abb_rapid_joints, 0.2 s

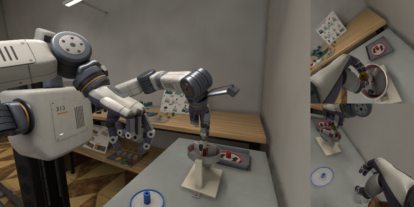R joints 114 55 -89 117 -96 78 -131, 512 -178 251, 0 0 -100, 96 26 0, 39, tips 15 20 124, 24 74 125, 6 74 125, -10 40 66, -22 39 59. L joints 108 3 -110 52 88 -112 130, 655 114 183, 1 -1 -100, -2 -100 1, 26, tips 15 -26 124, 23 -67 125, 6 -67 125, -10 -40 66, -21 -39 60. Torso joints 566. Base. Camera 685 -458 393, -36 92 -15, 93 35 -4
T_ROB_R: MoveAbsJ [113.7,54.9,-88.6,116.8,-95.9,77.6,-130.8], vmax, fine, tool0;
T_ROB_R: g_MoveTo 38.5;
T_ROB_R: Set_thumb [14.7,20.0,124.1];
T_ROB_R: Set_index [24.1,73.6,125.4];
T_ROB_R: Set_middle [6.4,73.5,125.4];
T_ROB_R: Set_ring [-9.8,39.9,65.7];
T_ROB_R: Set_little [-21.7,39.1,59.2];
T_ROB_L: MoveAbsJ [108.1,3.1,-109.8,51.8,87.7,-111.5,129.5], vmax, fine, tool0;
T_ROB_L: g_MoveTo 25.9;
T_ROB_L: Set_thumb [15.0,-26.2,124.5];
T_ROB_L: Set_index [23.3,-66.9,125.4];
T_ROB_L: Set_middle [6.3,-67.3,125.5];
T_ROB_L: Set_ring [-9.6,-40.5,65.8];
T_ROB_L: Set_little [-21.4,-38.8,59.5];
Set_torso [566.1];
Set_base [0.0,0.0,0.0];

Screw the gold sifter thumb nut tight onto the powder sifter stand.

T_ROB_R: MoveAbsJ [113.7,54.9,-88.5,116.8,-95.8,77.6,-130.8], vmax, fine, tool0;
T_ROB_R: g_MoveTo 38.3;
T_ROB_R: Set_thumb [14.8,20.1,124.1];
T_ROB_R: Set_index [24.2,74.0,125.3];
T_ROB_R: Set_middle [6.5,73.6,125.5];
T_ROB_R: Set_ring [-9.9,39.9,65.0];
T_ROB_R: Set_little [-21.2,38.9,58.4];
T_ROB_L: MoveAbsJ [107.5,-4.0,-117.9,36.7,98.9,-115.5,136.1], vmax, fine, tool0;
T_ROB_L: g_MoveTo 9.1;
T_ROB_L: Set_thumb [15.0,-31.2,124.5];
T_ROB_L: Set_index [23.4,-61.9,125.3];
T_ROB_L: Set_middle [6.3,-66.3,125.5];
T_ROB_L: Set_ring [-9.6,-40.7,65.2];
T_ROB_L: Set_little [-21.0,-39.2,58.8];
